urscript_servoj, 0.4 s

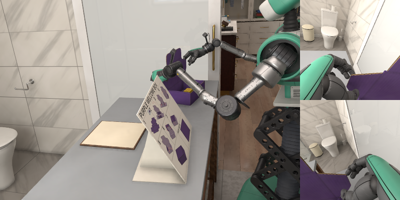R joints 42 35 -20 98 49 -59 60, 641 -162 164, 25 73 -64, 95 -32 0, 32, tips 15 23 125, 24 70 125, 7 71 125, -10 40 66, -21 39 59. L joints 42 32 -19 94 50 -59 55, 649 163 153, 22 -73 -65, -96 -29 0, 32, tips 15 -23 125, 24 -70 125, 6 -70 125, -10 -40 66, -22 -39 60. Torso joints 250. Base. Camera -102 1460 645, 50 -78 -38, -85 -52 -8
servoj([0.7266, 0.6093, -0.3461, 1.7083, 0.8565, -1.0220, 1.0501]) # right
rq_move(170) # right
set_thumb([0.015, 0.023, 0.125]) # right
set_index([0.024, 0.070, 0.125]) # right
set_middle([0.007, 0.071, 0.125]) # right
set_ring([-0.010, 0.040, 0.066]) # right
set_little([-0.021, 0.039, 0.059]) # right
servoj([0.7352, 0.5650, -0.3286, 1.6397, 0.8812, -1.0228, 0.9539]) # left
rq_move(171) # left
set_thumb([0.015, -0.023, 0.125]) # left
set_index([0.024, -0.070, 0.125]) # left
set_middle([0.006, -0.070, 0.125]) # left
set_ring([-0.010, -0.040, 0.066]) # left
set_little([-0.022, -0.039, 0.060]) # left
set_torso([0.250])
set_base([0.000, 0.000, 0.0000])

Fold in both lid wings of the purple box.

servoj([0.7262, 0.5754, -0.3731, 1.6879, 0.8144, -0.9995, 1.0613]) # right
set_index([0.024, 0.070, 0.126]) # right
set_little([-0.021, 0.039, 0.060]) # right
servoj([0.7335, 0.5569, -0.3349, 1.6378, 0.8700, -1.0169, 0.9585]) # left
rq_move(170) # left
set_little([-0.021, -0.040, 0.059]) # left
